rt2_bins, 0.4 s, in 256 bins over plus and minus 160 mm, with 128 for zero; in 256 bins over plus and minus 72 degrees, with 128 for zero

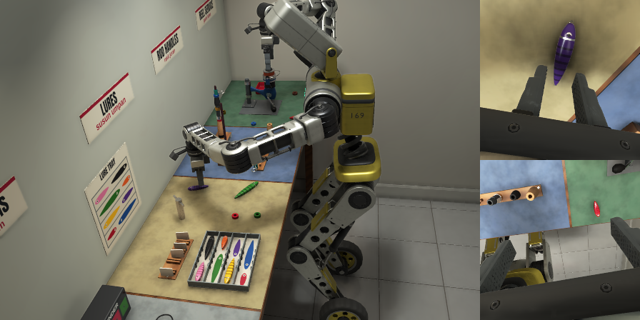R 272 -298 328, 0 0 -100, 0 -100 0, 110. L 506 156 42, 1 0 -100, 27 -96 0, 31. Base. Camera 41 1533 1033, 18 -82 -54, -98 -15 -10

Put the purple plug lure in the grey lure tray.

0 128 128 128 128 128 128 0 128 128 110 128 128 127 184 128 128 128
